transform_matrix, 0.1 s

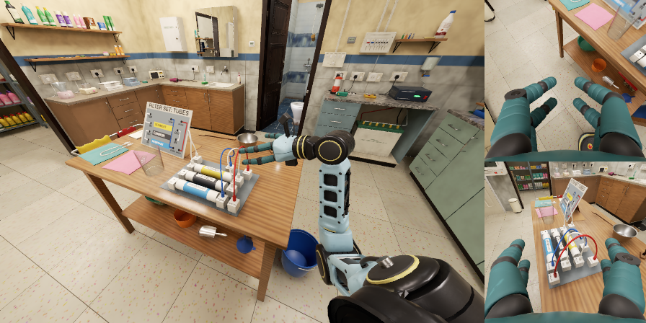R 496 -303 310, 87 32 -37, 34 -94 0, 112, tips 18 -66 131, 19 66 131, -19 66 131, -19 -66 131. L 539 375 313, 67 1 -74, 0 -100 -1, 25, tips 19 21 131, 19 -20 131, -19 -21 131, -19 20 131. Base. Head -29 35. Camera 129 -45 572, 72 -39 -58, -48 -88 0
right matrix: 0.350 0.343 0.872 0.496 0.126 -0.939 0.319 -0.303 0.928 -0.002 -0.372 0.310; gripper: 0.112; thumb: 0.018 -0.066 0.131; index: 0.019 0.066 0.131; middle: -0.019 0.066 0.131; ring: -0.019 -0.066 0.131
left matrix: 0.742 0.002 0.670 0.539 -0.004 -1.000 0.007 0.375 0.670 -0.008 -0.742 0.313; gripper: 0.025; thumb: 0.019 0.021 0.131; index: 0.019 -0.020 0.131; middle: -0.019 -0.021 0.131; ring: -0.019 0.020 0.131
base: 0.000 0.000 0.000
head: -0.502 0.611

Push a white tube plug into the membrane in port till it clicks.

right matrix: 0.351 0.343 0.871 0.497 0.127 -0.939 0.318 -0.300 0.928 -0.001 -0.373 0.311; thumb: 0.018 -0.066 0.130; ring: -0.019 -0.066 0.132
left matrix: 0.743 0.002 0.670 0.540 -0.003 -1.000 0.006 0.378 0.670 -0.006 -0.743 0.311; thumb: 0.018 0.020 0.131; middle: -0.019 -0.020 0.131; ring: -0.019 0.021 0.131
base: 0.028 0.059 -0.084
head: -0.499 0.612
